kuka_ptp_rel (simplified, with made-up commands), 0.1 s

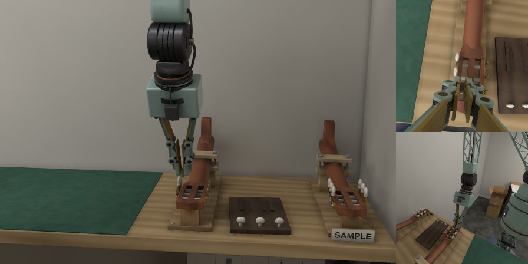R joints -36 44 137 -47 -21 -4, 460 428 153, 3 35 -94, 100 -5 2, 8. Torso joints 332. Camera 632 -880 513, -10 97 -20, 99 10 1

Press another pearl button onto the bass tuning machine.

PTP_REL {A1 -0.09, A2 0.88, A3 -0.21, A4 0.55, A5 -0.42, A6 -0.86}
GRIP(0.0)
